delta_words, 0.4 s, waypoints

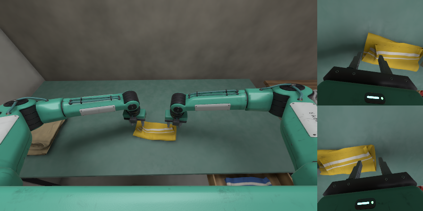R 88 636 381, -1 100 4, 100 1 -7, 51. L -122 636 394, 2 100 3, 100 -2 -8, 53. Base. Head 0 50. Camera 1504, 0 77 64, 100 0 0

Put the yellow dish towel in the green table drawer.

R left 4 down 48 near 12 tipaway 4 cw 4 tipleft 2 open 2 L right 1 down 48 near 2 tipaway 4 cw 4 tipright 2 open 5 B500500500 E500500
